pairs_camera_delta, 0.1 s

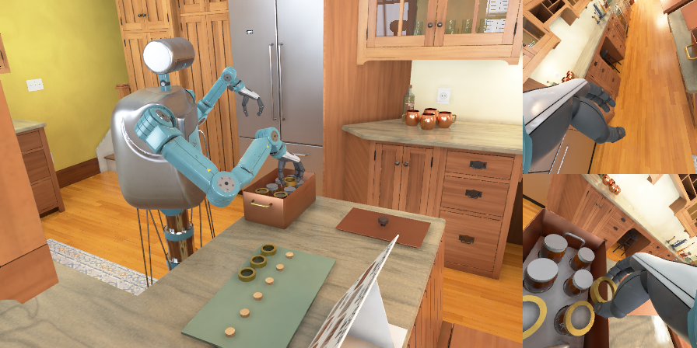R 112 24 1520, 4 93 36, 86 -22 46, 48, tips 15 15 124, 24 79 125, 6 78 125. L -43 -305 1957, 5 93 36, -99 10 -11, 44, tips 15 -18 124, 24 -76 125, 6 -76 126. Base. Camera 735, -5 -93 -36

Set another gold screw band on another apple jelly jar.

R: position x=+0 y=-6 z=+39 rotation rx=+0.2 ry=+0.0 rz=-0.2 grip=-15 thumb thumb_x=+0 thumb_y=+14 thumb_z=-2 index index_x=-1 index_y=-8 index_z=-1 middle middle_x=+0 middle_y=-6 middle_z=-1 | L: position x=+0 y=+0 z=+0 rotation rx=-0.1 ry=+0.2 rz=+0.0 grip=+1 thumb thumb_x=+0 thumb_y=+0 thumb_z=+0 index index_x=+0 index_y=+0 index_z=+0 | base forward=+0 left=+0 turn_left=+0.0
